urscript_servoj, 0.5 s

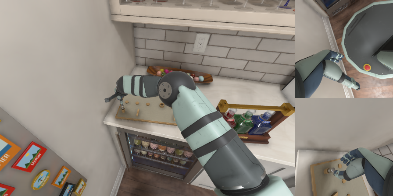R joints 112 -8 30 60 25 -12 -15, 669 -9 1028, 0 0 -100, 98 19 0, 34, tips 13 16 105, 17 62 106, 4 63 105, -10 63 103. L joints 15 -2 -2 33 2 18 3, 27 189 480, -61 0 -79, -79 0 61, 81, tips 13 10 103, 18 -89 104, 3 -89 105, -11 -90 102. Torso joints 828. Base. Head -15 45. Camera 132 -19 1564, 68 -19 -71, -26 -96 0
servoj([1.9598, -0.1474, 0.5258, 1.0413, 0.4428, -0.2145, -0.2581]) # right
rq_move(146) # right
set_thumb([0.013, 0.016, 0.105]) # right
set_index([0.017, 0.062, 0.106]) # right
set_middle([0.004, 0.063, 0.105]) # right
set_ring([-0.010, 0.063, 0.103]) # right
servoj([0.2600, -0.0328, -0.0287, 0.5736, 0.0266, 0.3084, 0.0455]) # left
rq_move(0) # left
set_thumb([0.013, 0.010, 0.103]) # left
set_index([0.018, -0.089, 0.104]) # left
set_middle([0.003, -0.089, 0.105]) # left
set_ring([-0.011, -0.090, 0.102]) # left
set_torso([0.828])
set_base([0.000, 0.000, 0.0000])
set_head([-0.2670, 0.7855])

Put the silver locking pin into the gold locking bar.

servoj([1.9062, -0.1440, 0.5092, 1.0291, 0.4157, -0.1878, -0.2669]) # right
rq_move(147) # right
set_thumb([0.013, 0.016, 0.104]) # right
set_ring([-0.010, 0.064, 0.103]) # right
servoj([0.2605, -0.0333, -0.0284, 0.5746, 0.0272, 0.3086, 0.0456]) # left
